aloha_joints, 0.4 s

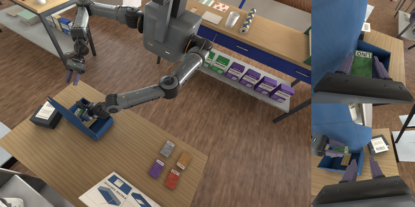R joints 82 77 -87 122 -35 -26 -75, 573 -307 200, 79 20 -58, 25 -97 0, 38. L joints 85 1 -101 48 -29 23 -105, 672 -161 127, 20 -76 -62, -97 -25 0, 55. Torso joints 355. Base. Camera 853 360 944, -51 -20 -84, -53 84 12
[1.481, 0.019, -1.759, 0.842, -0.506, 0.406, -1.832, 0.59, 1.435, 1.351, -1.517, 2.126, -0.610, -0.458, -1.313, 0.41, 0.355, 0.000, 0.000, 0.000]

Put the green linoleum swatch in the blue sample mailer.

[1.462, 0.010, -1.769, 0.820, -0.491, 0.413, -1.843, 0.48, 1.435, 1.353, -1.517, 2.126, -0.610, -0.457, -1.313, 0.41, 0.355, 0.000, 0.000, 0.000]
